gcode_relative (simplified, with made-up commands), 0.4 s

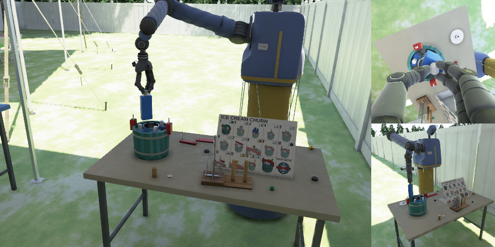R 781 -627 375, -6 1 -100, -94 33 6, 8, tips 0 -16 176, 15 15 178, -15 14 178. Base. Camera 2351 190 822, -88 -32 -35, -34 94 1

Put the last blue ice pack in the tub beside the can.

G91 G1 X2.9 Y2.8 Z-21.0 A0.0 B0.0 C0.0 S0.0
